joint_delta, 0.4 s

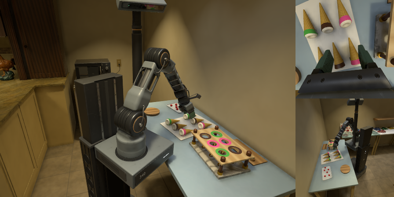R joints -91 28 111 -37 20 59, 92 504 1003, 20 41 -89, 90 -44 0, 66. Torso joints 580. Base. Camera 572 -457 1522, -62 69 -37, 74 67 1

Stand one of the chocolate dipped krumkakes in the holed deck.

R483644327605503344500 B500500500
